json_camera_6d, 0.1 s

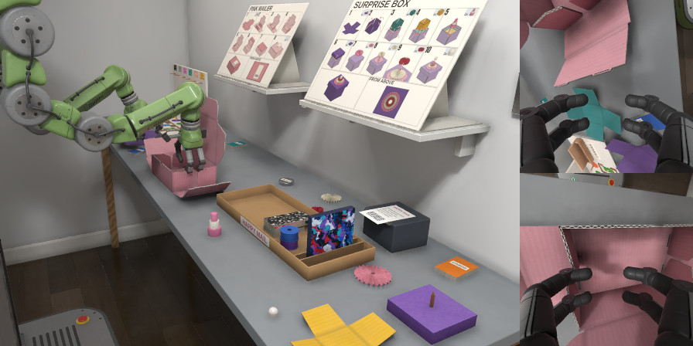R -233 -22 1482, -11 83 55, -47 -53 70, 39, tips 18 -25 131, 18 29 131, -18 29 130, -18 -28 130. L -421 -147 1741, 37 79 49, -92 40 6, 46, tips 19 31 131, 18 -31 130, -18 -31 130, -18 31 131. Base. Camera 533, 1 -94 -33
{"right": {"position": [-0.233, -0.022, 1.482], "rotation": [-0.874, 0.187, -0.449, -0.475, -0.528, 0.704], "gripper": 0.039, "thumb": [0.018, -0.025, 0.131], "index": [0.018, 0.029, 0.131], "middle": [-0.018, 0.029, 0.130], "ring": [-0.018, -0.028, 0.130]}, "left": {"position": [-0.421, -0.147, 1.741], "rotation": [0.150, 0.472, -0.869, -0.916, 0.398, 0.058], "gripper": 0.046, "thumb": [0.019, 0.031, 0.131], "index": [0.018, -0.031, 0.130], "middle": [-0.018, -0.031, 0.130], "ring": [-0.018, 0.031, 0.131]}, "base": [0.000, 0.000, 0.000]}

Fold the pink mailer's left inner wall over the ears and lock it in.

{"right": {"position": [-0.236, -0.006, 1.487], "rotation": [-0.870, 0.168, -0.464, -0.471, -0.563, 0.679], "gripper": 0.043, "thumb": [0.018, -0.030, 0.132], "index": [0.018, 0.030, 0.131], "middle": [-0.018, 0.029, 0.130], "ring": [-0.018, -0.030, 0.133]}, "left": {"position": [-0.431, -0.107, 1.764], "rotation": [0.298, 0.411, -0.861, -0.877, 0.474, -0.078], "gripper": 0.046, "thumb": [0.019, 0.032, 0.130], "index": [0.018, -0.031, 0.130], "middle": [-0.018, -0.031, 0.130], "ring": [-0.018, 0.030, 0.130]}, "base": [0.000, 0.000, 0.000]}
